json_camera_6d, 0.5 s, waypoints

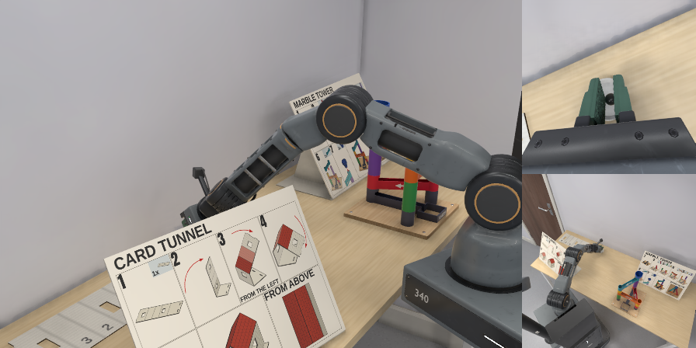R -166 123 1572, -49 37 79, 77 -24 59, 15. Base. Camera 765, 0 -93 -38
{"arm": {"position": [-0.166, 0.123, 1.572], "rotation": [-0.413, -0.896, 0.165, 0.767, -0.245, 0.593], "gripper": 0.015}, "base": [0.000, 0.000, 0.000]}

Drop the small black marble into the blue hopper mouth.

{"arm": {"position": [-0.052, -0.025, 1.568], "rotation": [-0.433, -0.894, 0.111, 0.718, -0.268, 0.642], "gripper": 0.010}, "base": [0.000, 0.000, 0.000]}
